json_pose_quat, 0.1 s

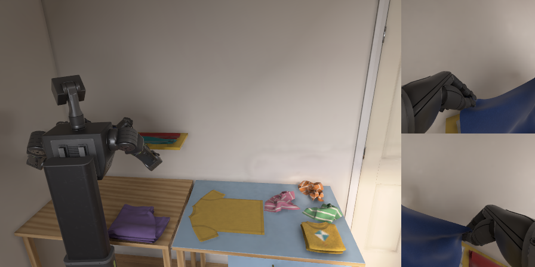R 629 -43 1272, 62 27 -73, 78 -13 61, 0, tips 9 35 105, 15 41 105, 3 40 106, -11 38 102, -24 40 92. L 670 196 1270, 32 -74 -59, -78 14 -61, 0, tips 13 -34 106, 20 -41 105, 6 -40 106, -8 -36 47, -18 -35 43. Base. Camera -1212 -596 1906, 93 2 -36, 1 -100 -5
{"right": {"position": [0.629, -0.043, 1.272], "rotation": [0.128, 0.671, 0.645, 0.341], "gripper": 0.000, "thumb": [0.009, 0.035, 0.105], "index": [0.015, 0.041, 0.105], "middle": [0.003, 0.040, 0.106], "ring": [-0.011, 0.038, 0.102], "little": [-0.024, 0.040, 0.092]}, "left": {"position": [0.670, 0.196, 1.270], "rotation": [0.070, 0.479, -0.751, 0.449], "gripper": 0.000, "thumb": [0.013, -0.034, 0.106], "index": [0.020, -0.041, 0.105], "middle": [0.006, -0.040, 0.106], "ring": [-0.008, -0.036, 0.047], "little": [-0.018, -0.035, 0.043]}, "base": [0.000, 0.000, 0.000]}

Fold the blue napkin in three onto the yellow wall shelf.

{"right": {"position": [0.647, -0.046, 1.270], "rotation": [0.120, 0.675, 0.646, 0.337], "thumb": [0.014, 0.052, 0.097], "index": [0.017, 0.031, 0.100], "middle": [0.004, 0.035, 0.102]}, "left": {"position": [0.688, 0.193, 1.268], "rotation": [0.080, 0.482, -0.751, 0.444], "thumb": [0.014, -0.053, 0.098], "index": [0.018, -0.034, 0.102], "middle": [0.005, -0.032, 0.102], "ring": [-0.009, -0.036, 0.047], "little": [-0.018, -0.034, 0.043]}}
